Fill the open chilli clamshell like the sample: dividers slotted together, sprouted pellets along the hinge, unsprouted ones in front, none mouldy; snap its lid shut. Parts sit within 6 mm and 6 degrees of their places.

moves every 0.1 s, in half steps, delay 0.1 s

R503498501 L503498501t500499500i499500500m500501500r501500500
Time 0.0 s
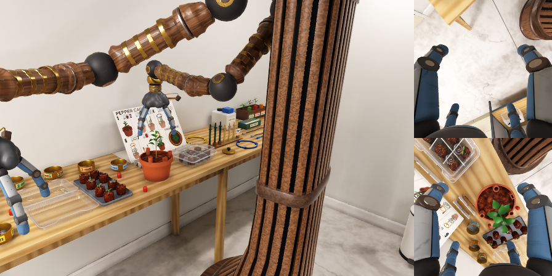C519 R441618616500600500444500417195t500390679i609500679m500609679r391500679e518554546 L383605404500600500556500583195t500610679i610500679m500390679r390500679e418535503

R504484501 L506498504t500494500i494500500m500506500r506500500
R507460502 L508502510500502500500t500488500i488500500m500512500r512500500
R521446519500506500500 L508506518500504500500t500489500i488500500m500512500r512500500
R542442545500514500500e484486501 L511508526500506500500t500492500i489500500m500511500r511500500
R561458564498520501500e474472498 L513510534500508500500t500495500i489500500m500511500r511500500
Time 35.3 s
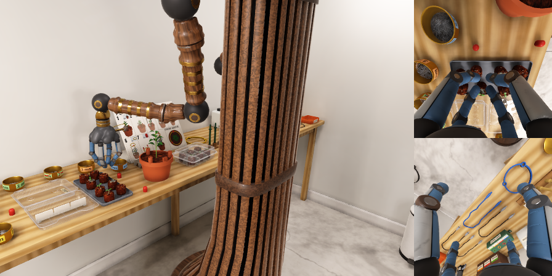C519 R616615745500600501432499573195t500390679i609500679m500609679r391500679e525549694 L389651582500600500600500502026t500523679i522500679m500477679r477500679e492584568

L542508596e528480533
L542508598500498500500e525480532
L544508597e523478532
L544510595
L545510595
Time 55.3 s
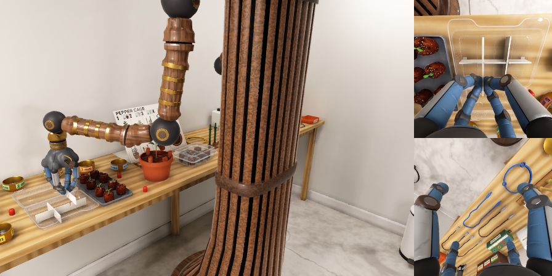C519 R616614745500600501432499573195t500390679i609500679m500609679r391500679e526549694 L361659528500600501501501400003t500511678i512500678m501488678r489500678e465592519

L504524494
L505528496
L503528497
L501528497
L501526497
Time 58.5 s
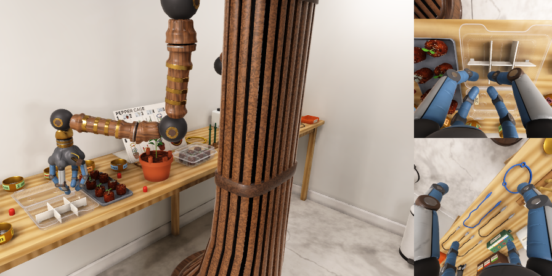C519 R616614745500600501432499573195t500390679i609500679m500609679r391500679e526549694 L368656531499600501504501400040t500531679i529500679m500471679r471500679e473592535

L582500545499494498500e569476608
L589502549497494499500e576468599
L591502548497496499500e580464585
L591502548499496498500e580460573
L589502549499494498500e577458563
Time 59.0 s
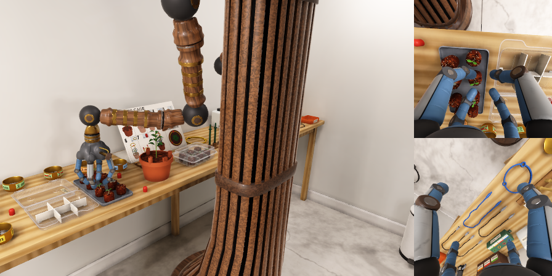C519 R616615745500600501432499573195t500390679i609500679m500609679r391500679e525549694 L391656544499600501508501400050t500535679i534500678m500466679r465500679e493585564

L577502542499494498500
L556502530
L535500518499498498500
L515500506
L504502499499500498500
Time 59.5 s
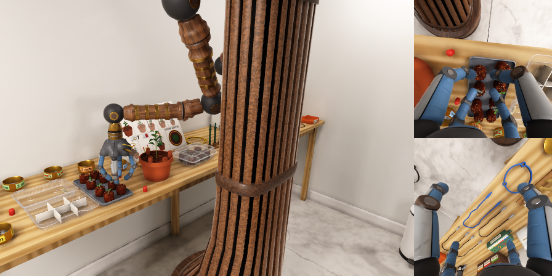C519 R616615745500600501432499573195t500390679i609500679m500609679r391500679e525549694 L409656554499600500512501401050t500535679i534500678m500465679r465500679e510575576

hold
hold
L503514503
L506530506
L506536504
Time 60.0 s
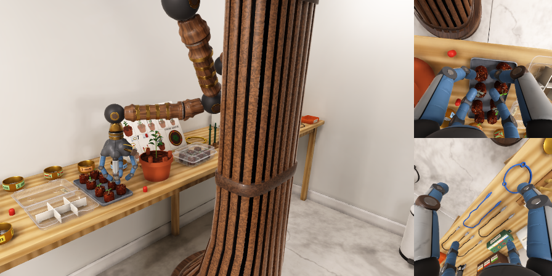C519 R616615745500600501432499573195t500390679i609500679m500609679r391500679e525549694 L409657554500600500512500401050t500535679i534500678m500465679r465500679e510575577

L503536501
L501532497
L501528497t500498500i498500500m500502500r502500500
L499518498t500496500i496500500m500505500r504500500
L501508497t500496500r504500500
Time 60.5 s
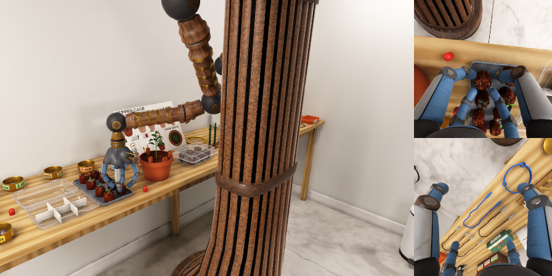C519 R616614745500600501432499573195t500390679i609500679m500609679r391500679e525549694 L410667555500600500512500401049t500534679i534500678m500466679r466500679e510575576

L501502497t500496500i496500500m500505500r504500500
Lt500496500i496500500m500505500r505500500
Lt500495500i496500500m500501500r499500500
Lt500499499i499500499m500502499r502500499
Lt500497498i495500498m500507497r507500497
Li496500498m500507497r506500498
Lm500506498
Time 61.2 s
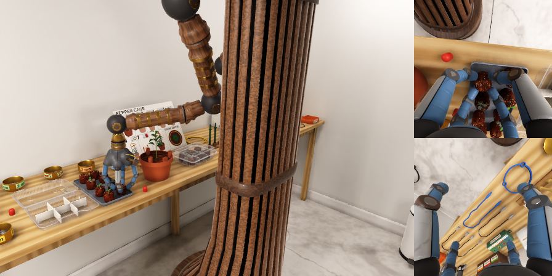C519 R616615745500600501432499573195t500390679i609500679m500609679r391500679e525549694 L410668556500600500512500401039t500529679i529500679m500471679r470500679e510576576

Lm499505498
L499500496
hold
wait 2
L501478497
L498454494
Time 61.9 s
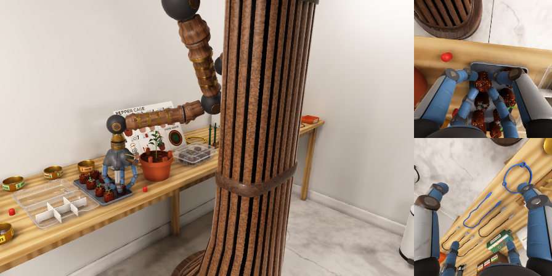C519 R616615745500600501432499573195t500390679i609500679m500609679r391500679e525549694 L410667555500600500512500401039t500529679i529500679m500471679r470501679e509576576

L491434486e499502496
L479426473500502500500
L459448450500504500500m500506497r505499498
L440478431502504499500t500496498i495501498r506499498
L430496422502506499500
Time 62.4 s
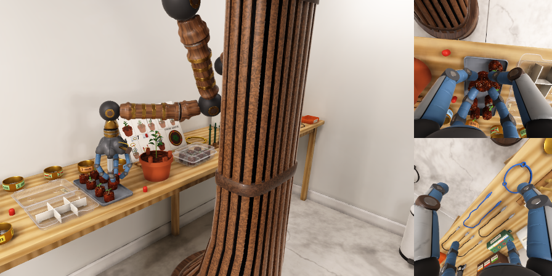C519 R616615745500600500432499573195t500390679i609500679m500609679r391500679e525549694 L404652548499600500511500401039t500529679i529500679m500471679r470500679e506578574

L432500419i495500498
L434500420500504500500m499506498e432538425
L435500422500506500500e435534416
L435498422e436528412
L434498420501504502500e438522407
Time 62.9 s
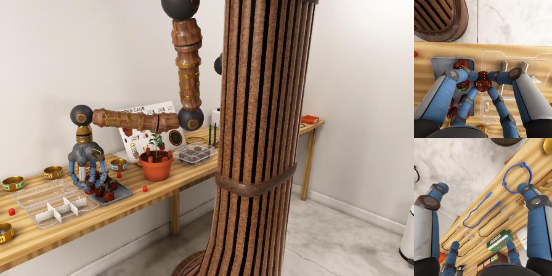C519 R616614745500600500432499573195t500390679i609500679m500609679r391500679e525549694 L385652527501600500506500400039t500529678i529500679m501471679r470500679e486588555

L435500422501506502500
L439502427
L455510447503502501500
L476516470503502501500
L490512489501502502500
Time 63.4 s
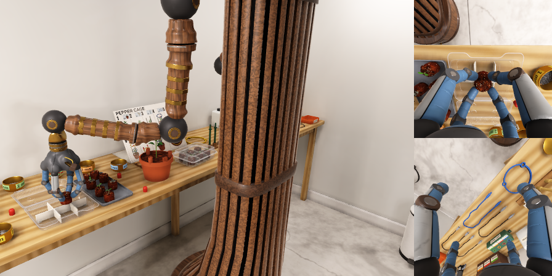C519 R616614745500600501432499573195t500390679i609500679m500609679r391500679e526549694 L370654509501600500502500400038t500529678i529500679m500471679r470500679e471592530

hold
hold
hold
L502518499
L502536499
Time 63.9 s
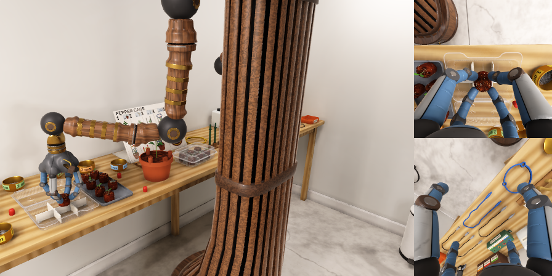C519 R616615745500600500432499573195t500390679i609500679m500609679r391500679e526549694 L369655509500600500502500400038t500529678i529500679m500471679r470500679e470592528

L502540499
L501536497501500502500
L499532498
L502528499t500498499i496500498m499505498r504500498
L501516497t500499499i499500499m500502499r501500499
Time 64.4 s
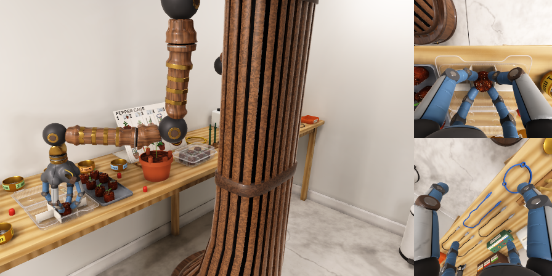C519 R616614745500600501432499573195t500390679i609500679m500609679r391500679e526549694 L369665509500600500502500400038t500529678i529500679m500471679r470500679e471592530

Lt500501500i501500500m500499500r499500500
L499500498t500501500i501500500m500498500r499500500
Lt500502500i502500500m500498500r498500500
hold
Lm500498500
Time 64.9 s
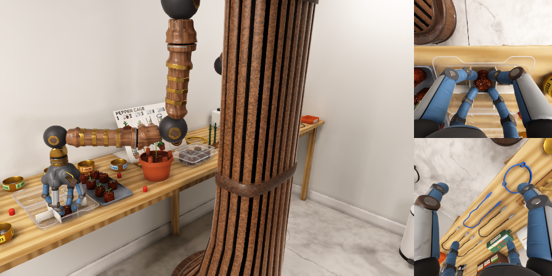C519 R616614745500600501432499573195t500390679i609500679m500609679r391500679e526549694 L369667509499600500502500400043t500531678i531500678m500469679r468500679e471592530

hold
hold
hold
hold
hold
